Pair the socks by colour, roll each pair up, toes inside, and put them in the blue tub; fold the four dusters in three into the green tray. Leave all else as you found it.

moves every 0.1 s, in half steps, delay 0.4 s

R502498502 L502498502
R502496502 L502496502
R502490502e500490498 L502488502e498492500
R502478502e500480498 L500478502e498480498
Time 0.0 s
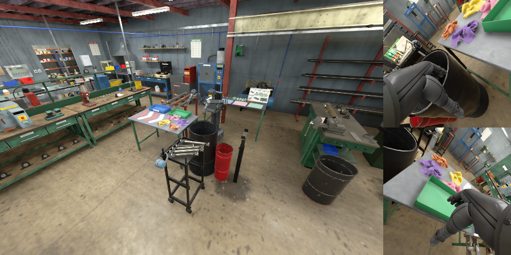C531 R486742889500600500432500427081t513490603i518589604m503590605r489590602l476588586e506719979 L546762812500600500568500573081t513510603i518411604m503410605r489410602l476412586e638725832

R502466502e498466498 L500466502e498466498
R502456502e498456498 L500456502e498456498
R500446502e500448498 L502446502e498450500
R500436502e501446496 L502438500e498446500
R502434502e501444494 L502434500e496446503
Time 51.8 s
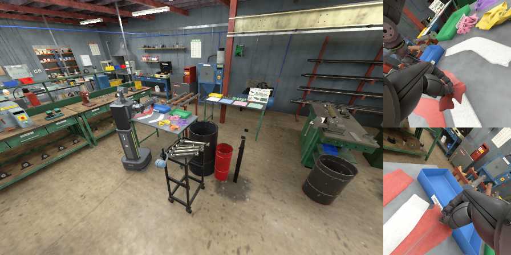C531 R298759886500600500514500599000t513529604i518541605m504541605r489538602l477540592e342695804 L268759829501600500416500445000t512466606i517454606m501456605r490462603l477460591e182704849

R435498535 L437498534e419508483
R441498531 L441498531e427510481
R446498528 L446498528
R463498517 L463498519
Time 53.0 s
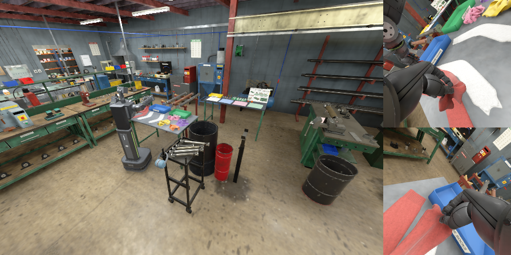C531 R275758899500600500514500599000t513529604i518541605m504541605r489538602l477540592e322695820 L246758842500600500416500445000t512466606i517454606m501456605r490462603l477460591e152704844

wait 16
R496510499 L496510499
R490520502 L490522502
R487532505 L484532503
R483536507500498500500 L483536505
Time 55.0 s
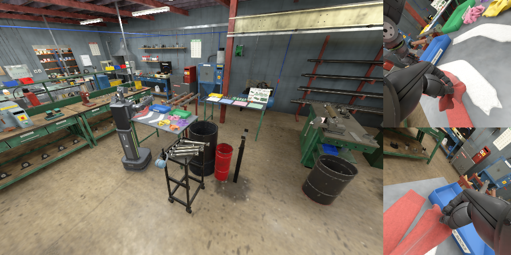C531 R275758899500600500514500599000t513529604i518541605m504541605r489538602l477540592e322695820 L245758842500600500416500445000t512466606i517454606m501456605r490462603l477460591e152704844

R481538510 L479538506502500502500
R478538512e469518518 L477540506
R476538515500500500500e465520519 L471540507
R472538515 L467540506
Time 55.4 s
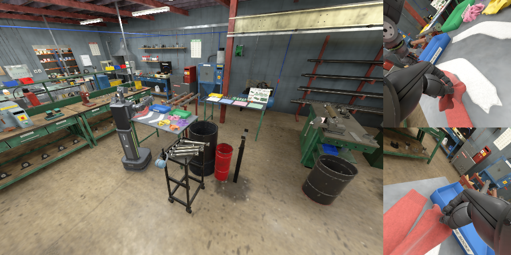C531 R274762899500600500514500599000t513529604i518541605m504541605r489538602l477540592e320697821 L244762843500600500416500445000t512466606i517454606m501456605r490462603l477460591e151706843

R469536520 L461538507
R466536523 L457536510
R464536525 L457536510
R466538523 L459538512e463510478
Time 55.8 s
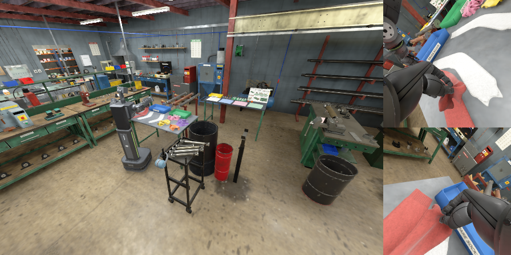C531 R270769902500600500513500599000t513529604i518541605m504541605r489538602l477540592e316701824 L240769845500600500416500445000t512466606i517454606m501456605r490462603l477460591e147710842

R467540520 L461542511
R471542518 L467542510
R474542513 L472542511
R478540510 L478542510
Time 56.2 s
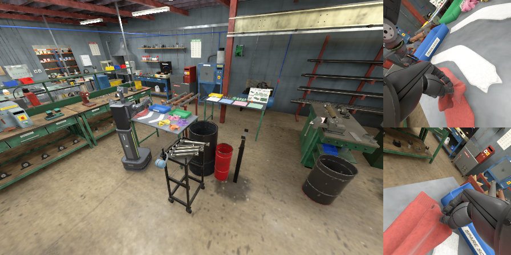C531 R264776906500600500513500599000t513529604i518541605m504541605r489538602l477540592e309706828 L232776847500600500416500445000t512466606i517454606m501456605r490462603l477460591e140714838

R481538506 L485540515
R482536501 L491536518
R485532497 L498532521
R487526494 L502526520
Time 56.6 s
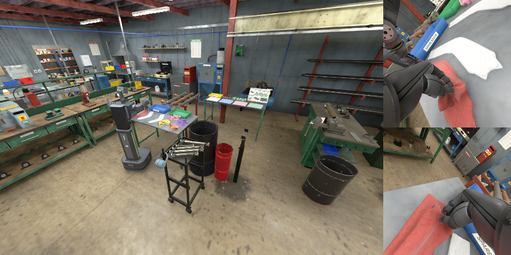C531 R259783910500600500513500599000t513529604i518541605m504541605r489538602l477540592e301712830 L227783849500600500416500445000t512466606i517454606m501456605r490462603l477460591e135717835

R493516493 L503518514
R497508494
R499502496
hold
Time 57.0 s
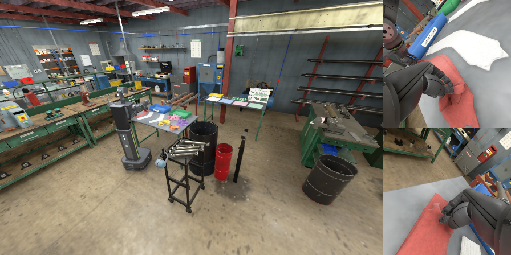C531 R255789910500600500513500599000t513529604i518541605m504541605r489538602l477540592e296717831 L225790852500600500416500445000t512466606i517454606m501456605r490462603l477460591e135720834

hold
hold
hold
R504498497
L504500497
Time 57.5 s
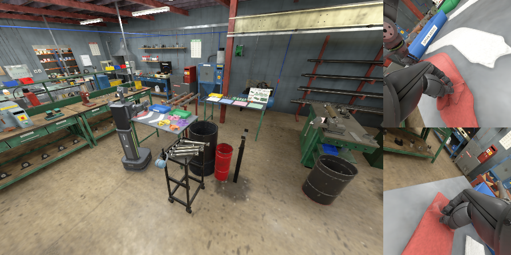C531 R255791910500600500513500599000t513529604i518541605m504541605r489538602l477540592e295719831 L225791854500600501416500445000t512466606i517454606m501456605r490462603l477460591e135721834

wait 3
R502502500t504532484i497482490m500491495 L499502496t505465481i499519491r500499500
R502504502t502522491i498491496m499499498r499507502l498507502 L497504494t503477489i500510495m502503497r499493501l498494502
R503504504t500500499i500514502m500513501r499517502l497519502 L495504493t501503498i500492500m502488500r498478503l498482502
R503500504t500483501i500524501m500522501r498526501l499524501 L495502493t500520499i500480499m502479500r499472501l499476501
R503500504t500478501i501523499m501524500r501520500l502522498 L495500493t500525499i499481499m501480500r501482499l502478499
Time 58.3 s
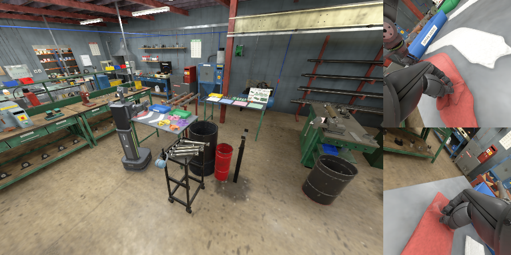C531 R255791910500600500513500599000t513529604i518541605m504541605r489538602l477540592e295719831 L225791854500600501416500445000t512466606i517454606m501456605r490462603l477460591e136721834

R503500504t500482500i500519497m501518499r502510499 L495500495t500526499i500485499m501486500
R503500504t500493499i500508498m501514498r501506499 L495500495t500518498i500494500m501494500r501495498l502494498
R501498504i500502500m500504500r500504499 L495498495t500512498
R501498504i500498501m500499501l500501500 L495498493t500507499
